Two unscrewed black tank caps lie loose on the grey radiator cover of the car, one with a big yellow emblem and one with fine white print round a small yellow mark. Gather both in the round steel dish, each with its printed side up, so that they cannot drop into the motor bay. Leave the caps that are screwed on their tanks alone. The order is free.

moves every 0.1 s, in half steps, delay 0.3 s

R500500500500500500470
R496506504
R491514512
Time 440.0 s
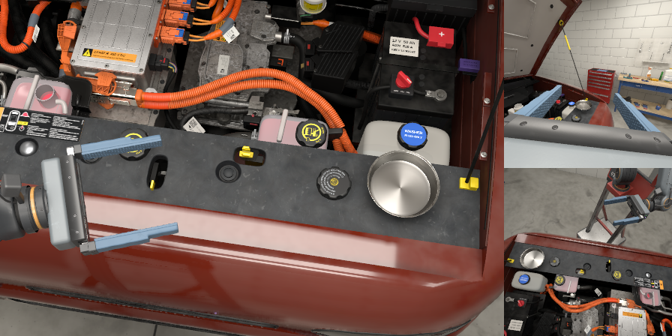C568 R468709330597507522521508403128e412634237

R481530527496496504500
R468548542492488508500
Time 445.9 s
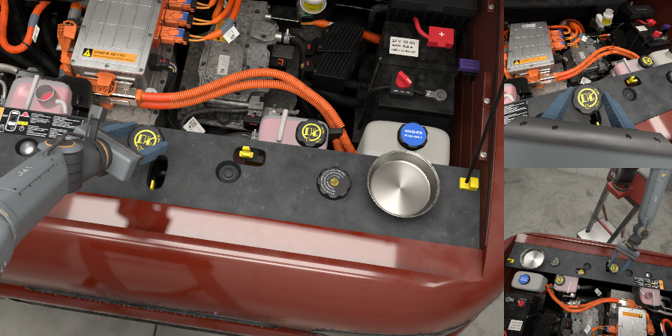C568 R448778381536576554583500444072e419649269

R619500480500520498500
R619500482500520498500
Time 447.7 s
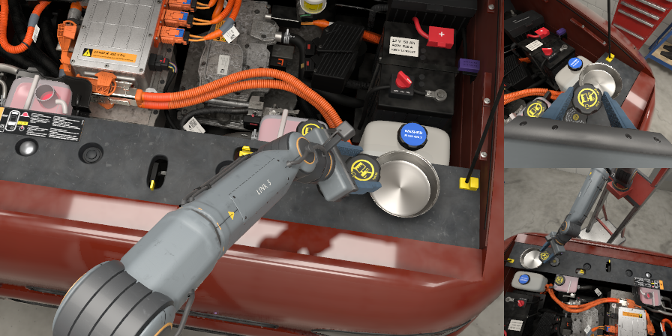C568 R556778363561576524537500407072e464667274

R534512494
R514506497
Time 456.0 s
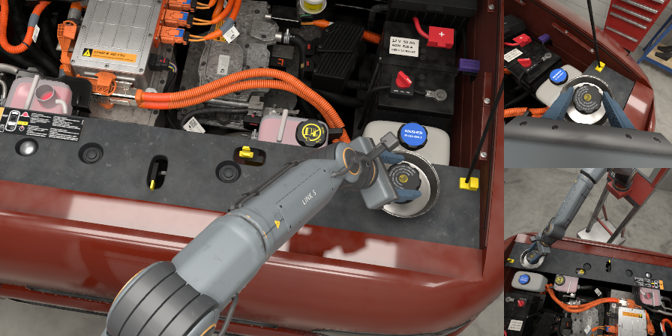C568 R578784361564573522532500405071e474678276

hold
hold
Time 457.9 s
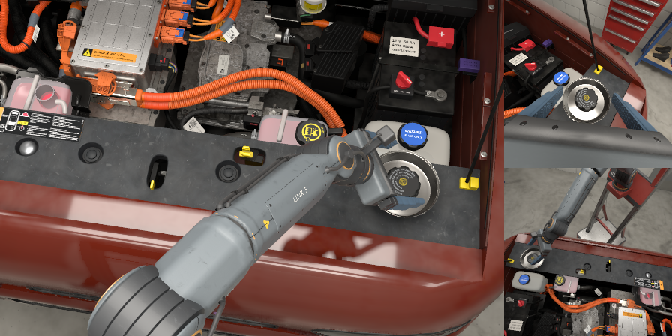C568 R573773360565573522532500405128e469669273

R474476491
R490490496
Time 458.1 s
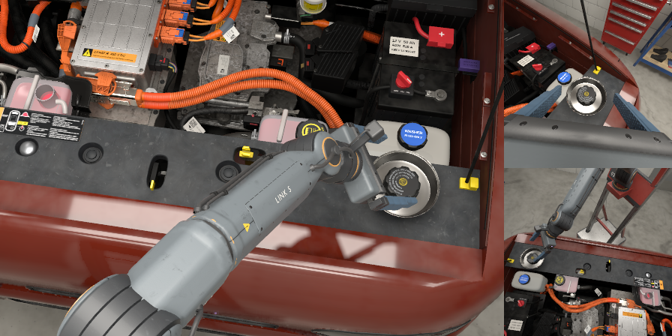C568 R566764357565573522532500405128e463662269

hold
hold
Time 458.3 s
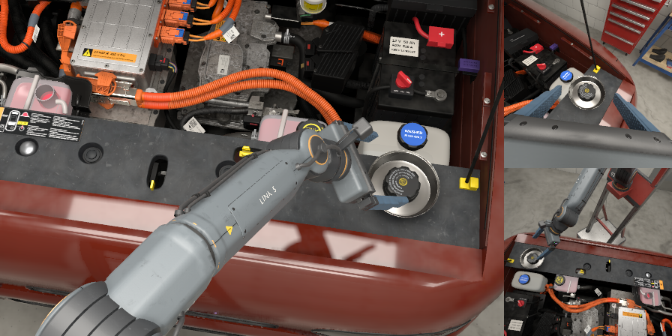C568 R561760356565573522532500405128e460658266

hold
hold
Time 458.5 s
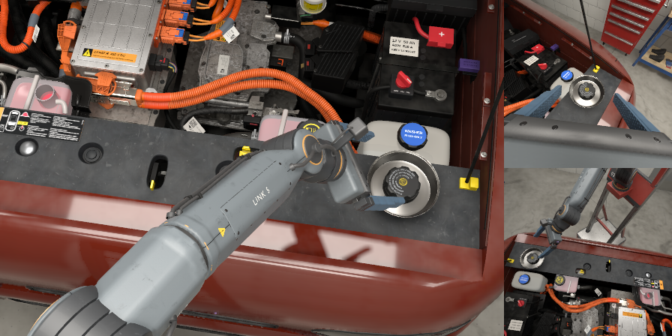C568 R560758355565573522532500405128e459656265

hold
hold
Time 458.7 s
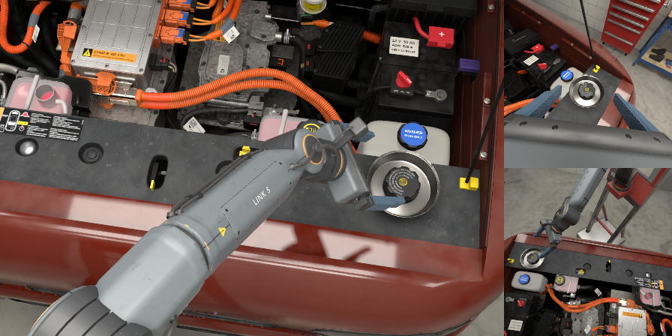C568 R560758355565573522532500405128e459656265

hold
hold
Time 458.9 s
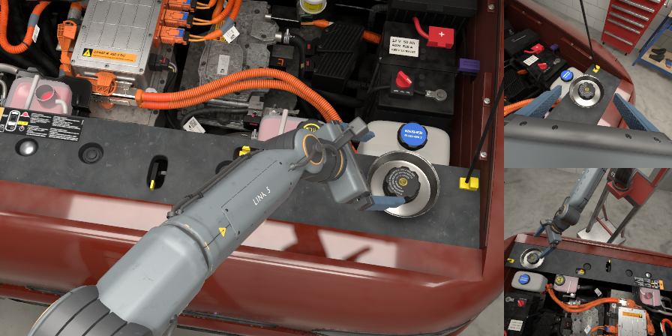C568 R560758355565573522532500405128e459656265

hold
hold
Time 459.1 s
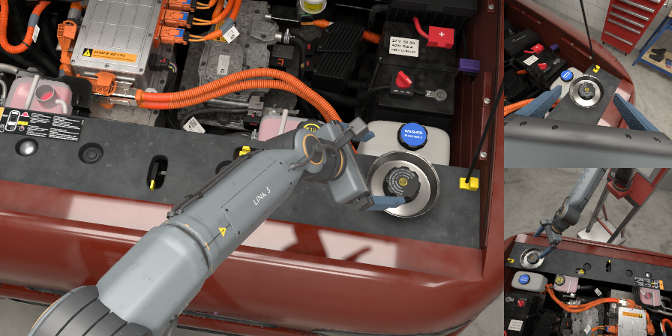C568 R560758355565573522532500405128e459657265

hold
hold
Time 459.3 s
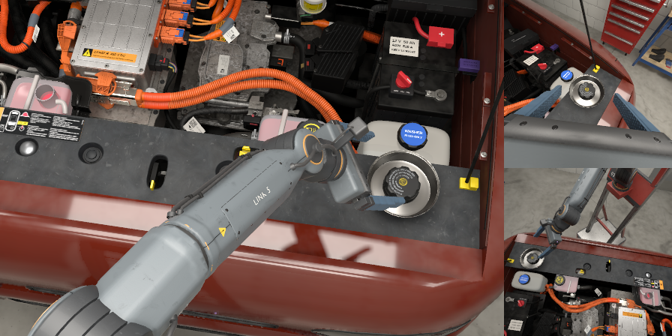C568 R560758355565573522532500405128e459657265

done
